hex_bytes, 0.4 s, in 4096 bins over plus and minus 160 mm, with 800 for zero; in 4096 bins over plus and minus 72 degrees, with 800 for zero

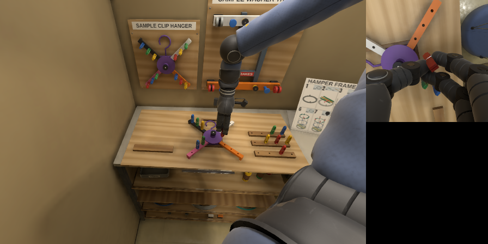R 181 558 570, 3 99 -10, -28 -9 -96, 0, tips 0 -8 175, 15 16 178, -15 1 174. Base. Head -32 41. Camera 1545, 0 67 74, 100 1 0

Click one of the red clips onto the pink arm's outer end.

3BDA368297D38456C8FFF8007F780D8007FF7F3800800800800800800800800
